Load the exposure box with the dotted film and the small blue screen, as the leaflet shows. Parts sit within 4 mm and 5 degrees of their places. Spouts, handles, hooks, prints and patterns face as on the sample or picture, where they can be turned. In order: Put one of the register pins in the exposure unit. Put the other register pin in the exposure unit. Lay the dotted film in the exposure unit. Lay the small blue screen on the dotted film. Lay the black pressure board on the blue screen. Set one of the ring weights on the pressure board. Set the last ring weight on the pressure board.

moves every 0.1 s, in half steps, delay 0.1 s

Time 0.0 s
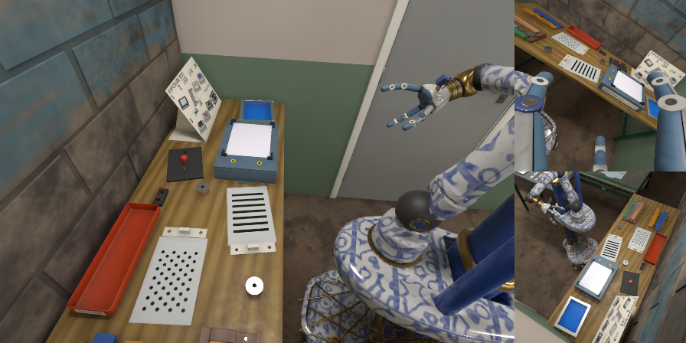C543 R614600424411546494495504600142t500418647i571541647m429541647e646555351

hold
R497500500
R489506503497500494500e497498500
R474514505495500486500e493498501
R459522507490500476500e489496503
R445528509491500467500e483494503
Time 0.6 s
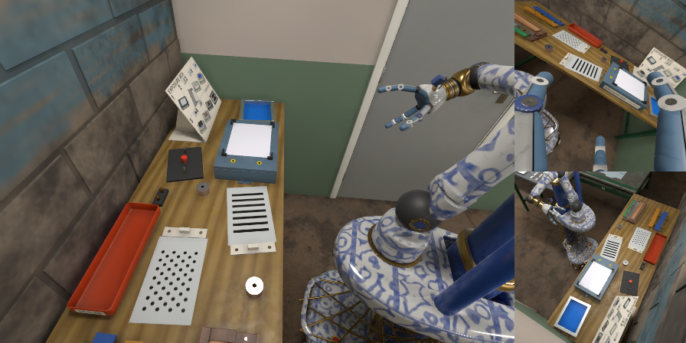C543 R612601424413548493496506600142t500418647i571541647m429541647e645555351

R432534513492502460500e479492501
R422538515496506453500e475492500
R415540516502510451500e473492498
R408536514511510451500e472492497
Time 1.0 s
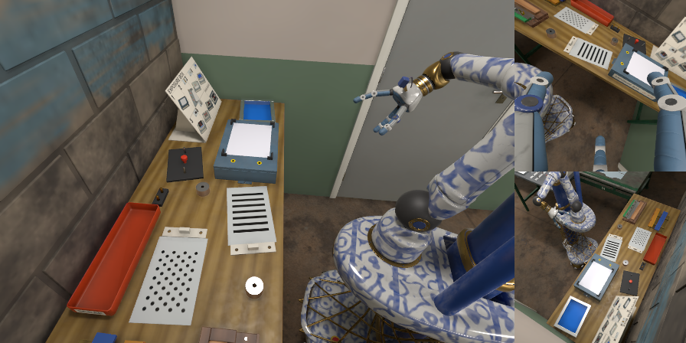C543 R598609427431571490500513599142t500418647i571541647m429541647e641553352

R399530514519510456500e470492495
R395522513527510462500
R390514507533510471500
R385504497536506482500
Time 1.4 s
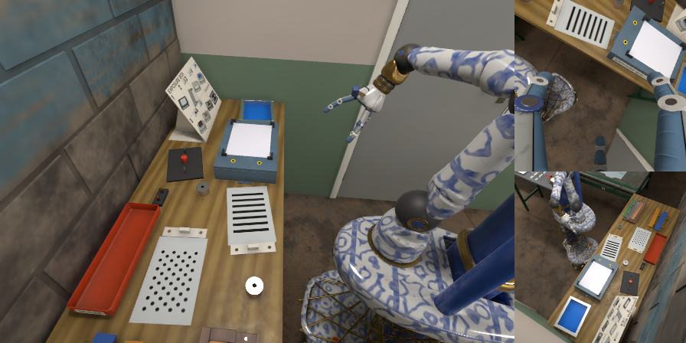C543 R578616430457590504510500600142t500418647i571541647m429541647e634551352

R386498489535502493500
R391494480533498499500
R403492475528496503500
R421492474521496505500e485498490
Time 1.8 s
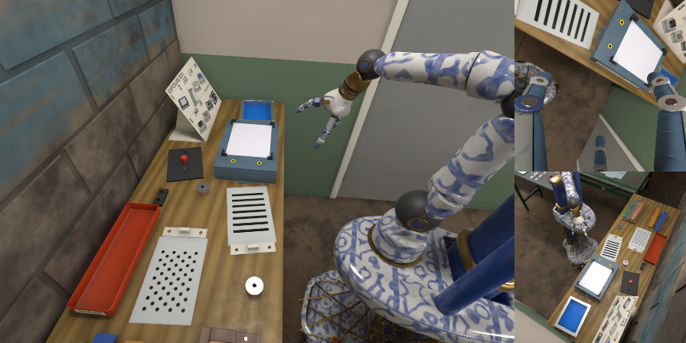C543 R554616429466590527511475596142t500418647i571541647m429541647e629550351

R442494478514496506500e487498490
R463498485508496506500
R485498493
hold
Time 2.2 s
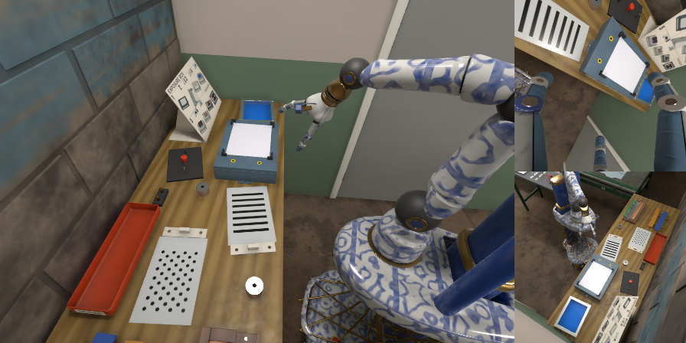C543 R541615424462585536509465593142t500418647i571541647m429541647e626550350

hold
hold
B502498502
B507492510
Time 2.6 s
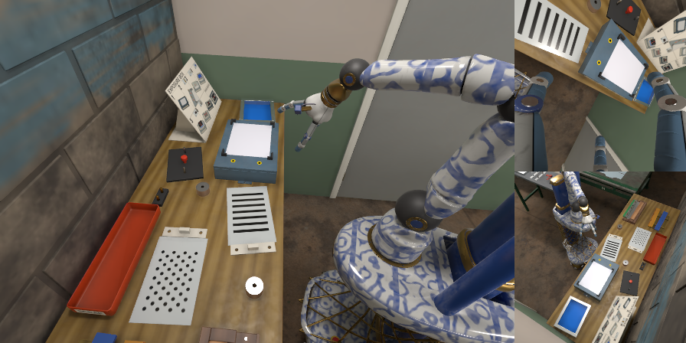C543 R541615424461585536509464593142t500418647i571541647m429541647e627550349

B516482522
B525472534
B532464543
B538458551
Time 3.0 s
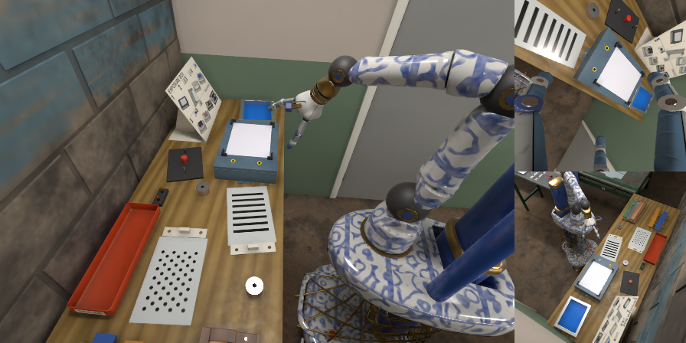C543 R531615428459585533502464593142t500418647i571541647m429541647e623550357

B542455556
B545453559
B544454557
B542456555
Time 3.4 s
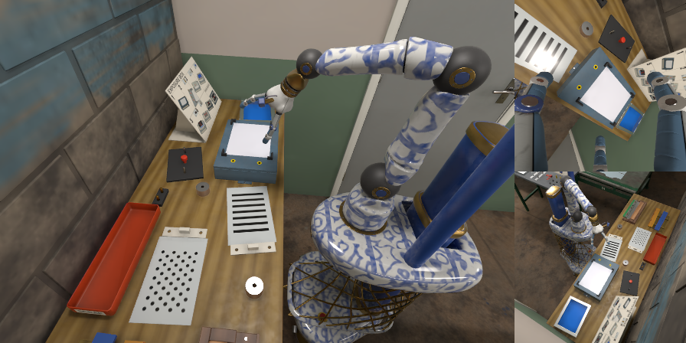C543 R508615434454585526487464593142t500418647i571541647m429541647e611550379

B536461549
B529467541
B521476529
B513486517
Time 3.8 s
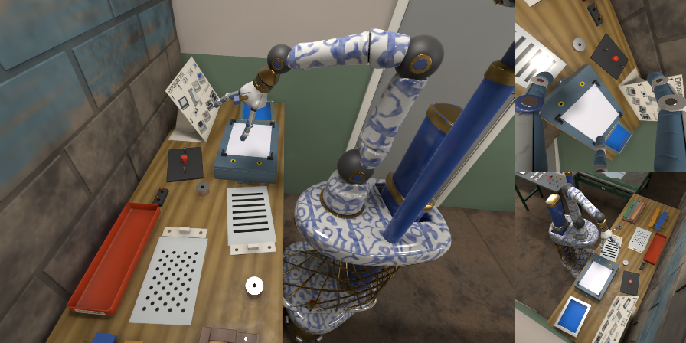C543 R488615436451585519475465590142t500418647i571541647m429541647e597550396

hold
hold
hold
hold
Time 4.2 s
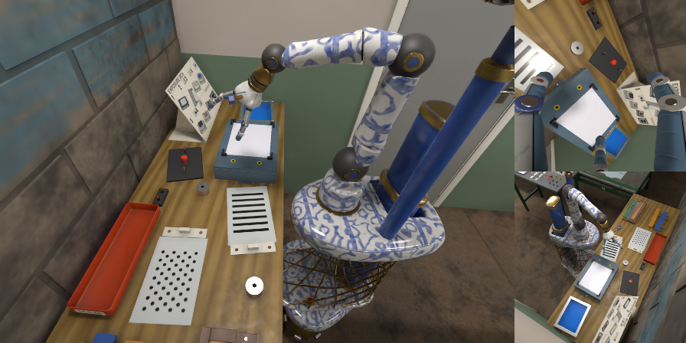C543 R485615436451585519473465589142t500418647i571541647m429541647e593550400

hold
hold
R477512492499500498500t500502500i499499500m501499500
R450526483496498495500t500507500i494497500m506497500
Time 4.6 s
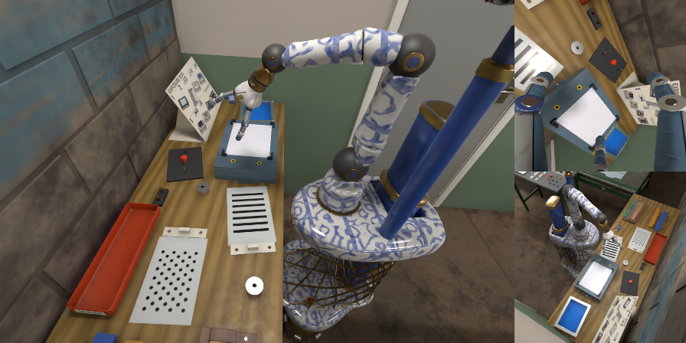C543 R485615436450585519473465589142t500418647i571541647m429541647e593550400

R428540475495498493500t500512500i490494500m510494500
R418546473493498494500t500511500i490495500m510494500
R413552470493496499500t500509500i491495500m509495500
R410556469492496501500t500506500i491495500m509495500
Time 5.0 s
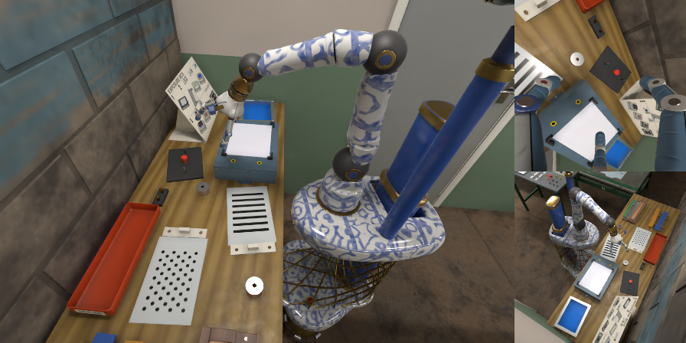C543 R470624431454588514470470590123t500430647i560535647m440535647e578549401

R410556469493496505500t500505500i491494500m509495500
R412556468495496504500t500505500i491494500m509495500
R413560470497496503500t500506500i491495500m509495500
R413562470496496501500t500507500i491495500m509495500
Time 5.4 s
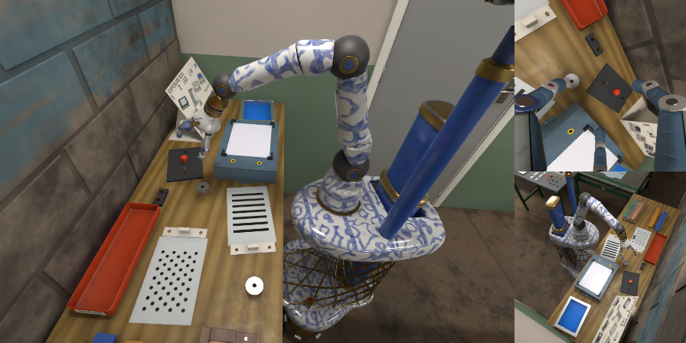C543 R451636424453588510468473591102t500437647i550529647m450529647e558553402

R413564472497496497500t500508500i490495500m510494500
R416568473497498493500t500508500i490494500m510494500
R419572476497498486500t500508500i490494500m510494500
R427570480494498481500t500508500i490494500m510494500
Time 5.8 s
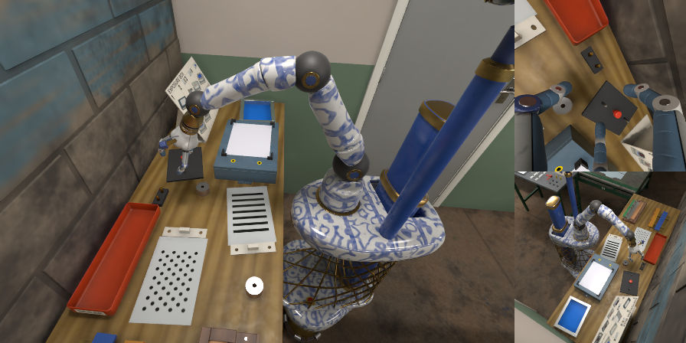C543 R433650418458590507465477591079t500447647i539523647m461522647e537562402

R440566485494498479500t500509500i489494500m511494500
R453562491496498480500t500511500i490494500m511494500
R468552496499498486500t500512500i495497500m505497500
R480542497498500490500t500513499i496498499m504498499
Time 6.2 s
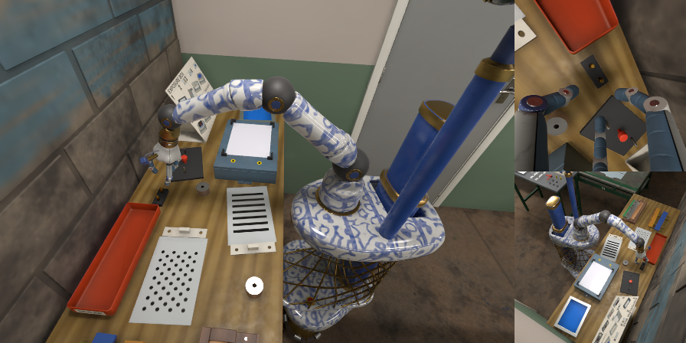C543 R422663415471596503461485591057t500456647i528516647m472516647e518579403

R489522500498500494500t500506499i498499499m502499499
Rt500508497i487492495m513493495
Rt500502500i499499500m501499500
R502500499t500503501
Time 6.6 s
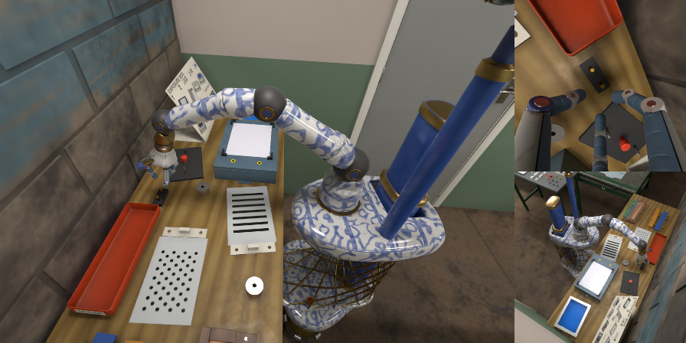C543 R420669415476597502460488591035t500469645i520512645m480512645e513586404

R498504501i503502502m497501502
R492522501t500504501i498499501m502499501
R483542500t500505500
R480554499t500505500i496498500m504498500
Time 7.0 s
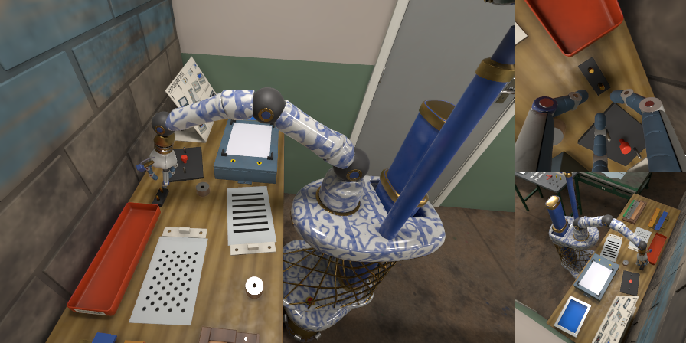C543 R419672415476597502460488591035t500472647i522512647m479512647e512587404

R481552501t500506500i496498500m504498500
R486544501t500505500i496498500m504498500
R489534500t500505500i496498500m504498500
R496518500t500506500i496497500m504497500
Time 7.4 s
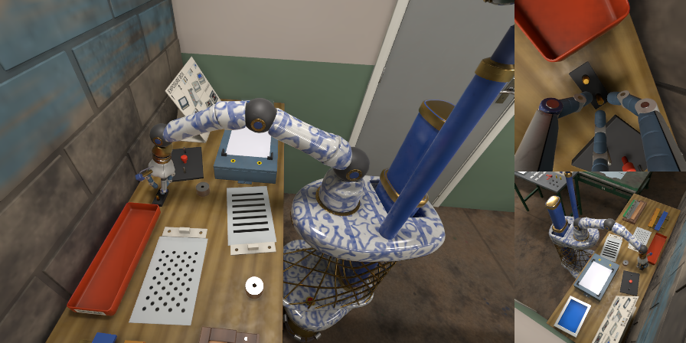C543 R415682415476597502460488591024t500479647i517510647m483510647e507595404

R500506500t500505500i496497500m504497500
Rt500505500i496497500m504497500
Rt500505500i495498500m505498500
Rt500505500i495498500m505498500
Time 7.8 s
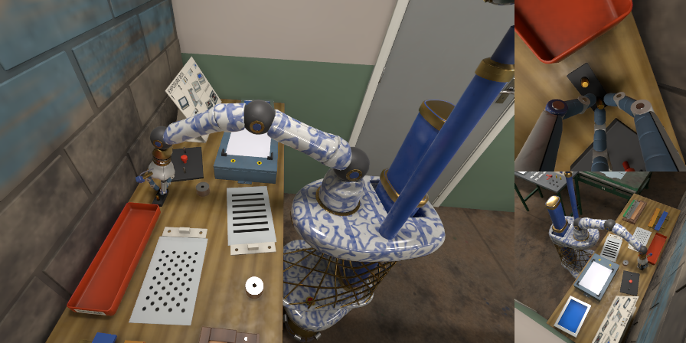C543 R415684415476597502460488591015t500484647i514507647m487507647e506596404

Rt500505500i495498500m505498500
Rt500506500i495497500m505497500
Rt500506497i492495495m507495495
Rt500511493i485491489m515491489
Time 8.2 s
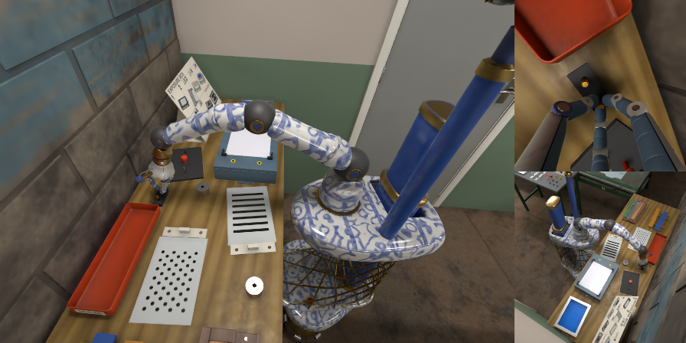C543 R415684415476597502460488591007t500489648i510506648m490506648e507596404

Rt500516490i479488484m521488484
Rt500516490i481489486m520489486
Rt500515491m519489487
R498496501
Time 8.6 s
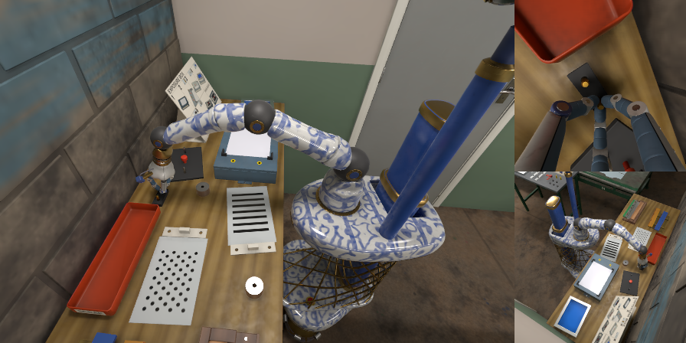C543 R415684415476597502460488591004t500490646i509505646m491505646e506596404

R501480502
R506462504
R529450512500502506500
R553446524500506511500
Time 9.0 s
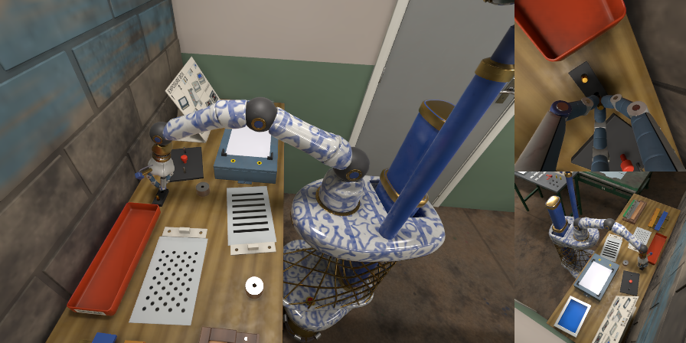C543 R416679415475597502460488591004t500490646i508505646m491505646e508594404

R578448533500510517500
R592456541502514521500
R600466544504516520500
R600474546501516514500
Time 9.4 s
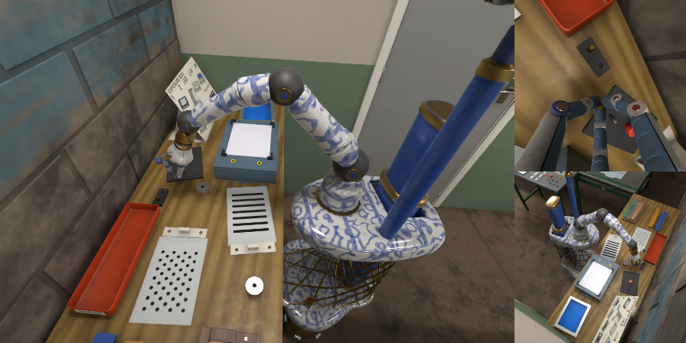C543 R432668423462592506470482594004t500490646i508505646m491505646e523574405

R600478546500518506500
R600480546497518499500
R600484546496518489500
R597488548494518481500
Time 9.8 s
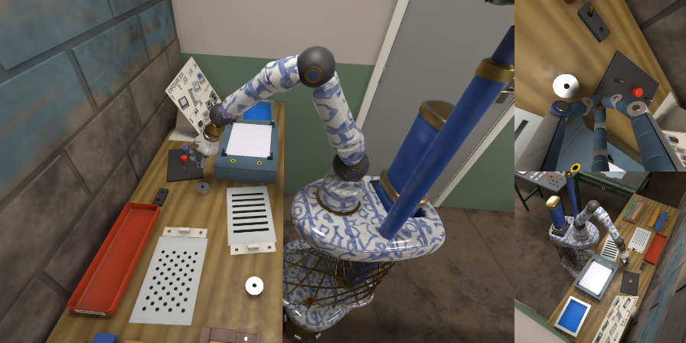C543 R453663433458590510483481597004t500490646i508505646m491505646e541560406

R594490546493516473500
R592492547492516469500
R582498543493512471500
R568502535492510475500
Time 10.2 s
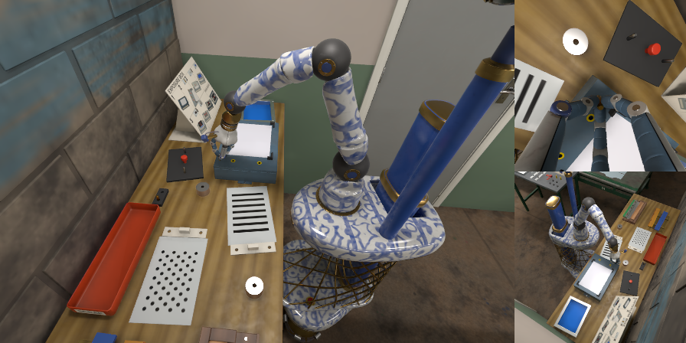C543 R471661442473596510491487599004t500490646i508505646m491505646e549556407

R553508526495506483500
R540514519
R522510511
R506502504499500498500
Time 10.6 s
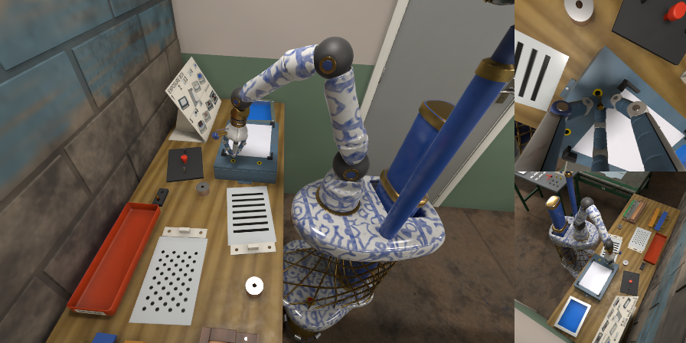C543 R483663448485599507494492599004t500490646i508505646m491505646e551556409

hold
R500500500
R500502500
R497504499
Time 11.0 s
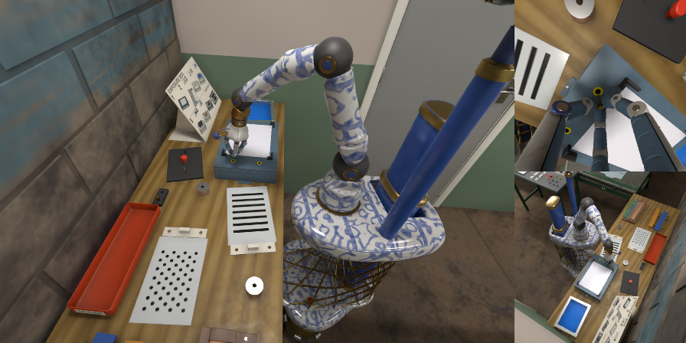C543 R484664448485599507494492599004t500490646i508505646m491505646e551556409

R493506499
R492508497
R495510498
R497510499i482488488m519490487
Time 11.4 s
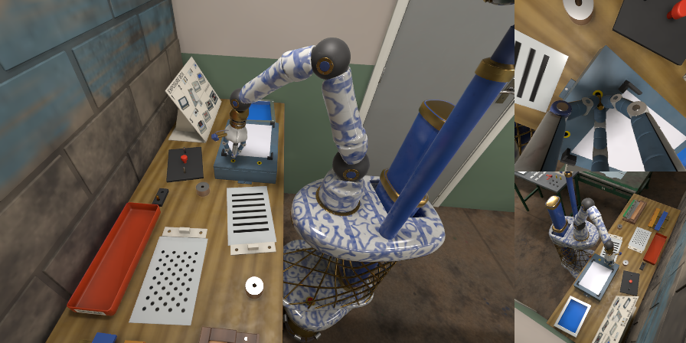C543 R482665448486599507494492599004t500490646i508505646m491505646e550556409

R499510498
R500510500
R500512500
R500512500
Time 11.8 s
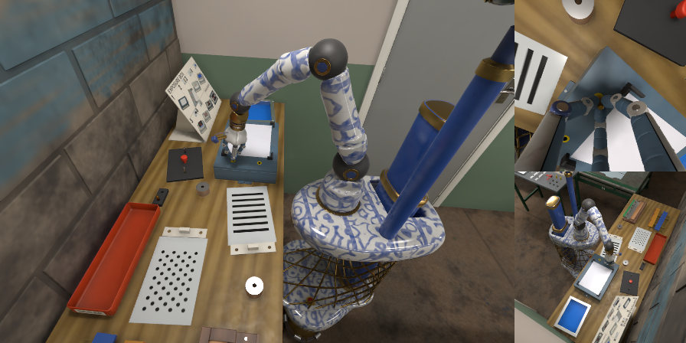C543 R482667448486599507494492599004t500490646i509505646m492505646e548557410

R500512500
R500508500
hold
hold
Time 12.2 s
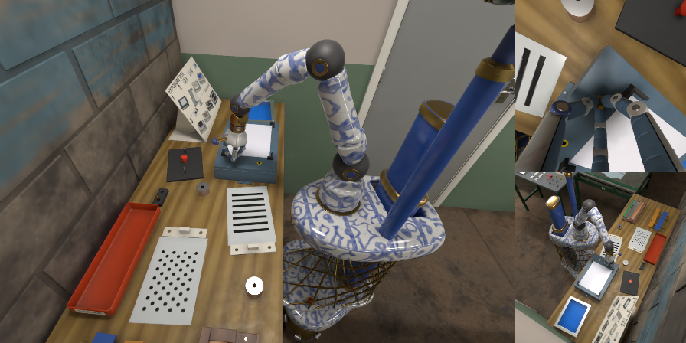C543 R482670448486599507494492599004t500490646i509505646m492505646e547558410

Rt500514492i482489488m518490488
R500500500t500507497i491495495m509495495
R500502500t500499500i500500501m500500501
Ri501500500m499501500
Rt500499500i501501500m499501500
R500500500t500498499i502501499m498501499
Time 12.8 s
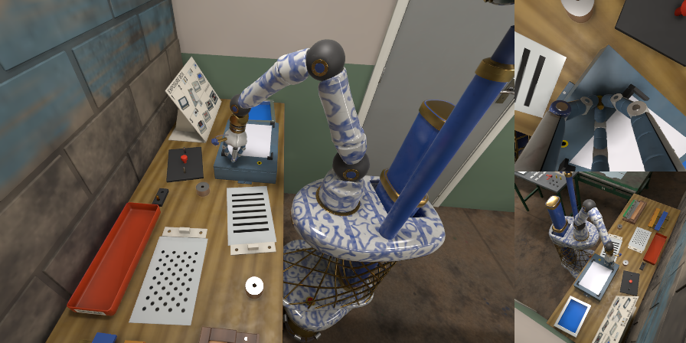C543 R482670448485599507494492599008t500488647i510506647m490506647e547558410

R500494500t500497499i503501499m497502499
R499476498t500490500i508505500m491505500
R493458494501498504500t500486500i512507500m487507500
R469454476505494513500t500488501
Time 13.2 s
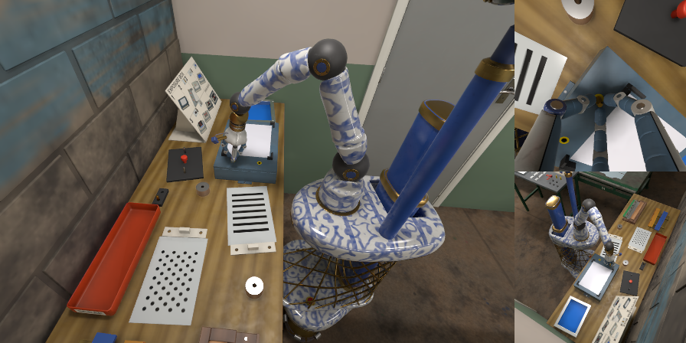C543 R482668447485599507494492599015t500484646i513507646m487508646e548557410

R440462457509490522500i507504500
R420478446509486529500
R412492441508484531500
R411504439507484529500
